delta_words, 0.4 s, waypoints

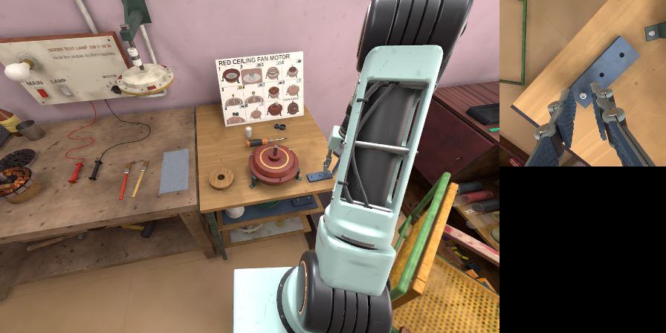R 316 616 481, 0 100 -1, -94 0 33, 21. Base. Camera 670, 0 78 62, 100 0 0

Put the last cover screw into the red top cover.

R down 15 tipnear 1 close 21 B500500500
